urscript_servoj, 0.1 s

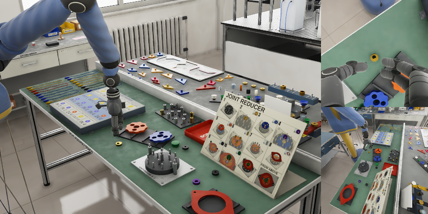R joints 24 122 -67 133 -43 -2 87, 254 -674 73, 0 0 -100, 93 36 0, 31, tips 0 -28 159, 15 26 160, -15 26 160. Torso joints 693. Base. Camera -1157 -1422 905, 85 32 -41, 32 -94 -6
servoj([0.4202, 2.1295, -1.1749, 2.3212, -0.7461, -0.0272, 1.5109])
rq_move(203)
set_thumb([0.000, -0.028, 0.159])
set_index([0.015, 0.026, 0.160])
set_middle([-0.015, 0.026, 0.160])
set_torso([0.693])
set_base([0.000, 0.000, 0.0000])

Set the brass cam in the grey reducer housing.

servoj([0.4097, 2.0937, -1.2003, 2.3082, -0.7297, -0.0706, 1.5042])
rq_move(202)
set_index([0.015, 0.025, 0.160])
set_middle([-0.015, 0.025, 0.160])
set_base([0.000, 0.000, -0.0001])
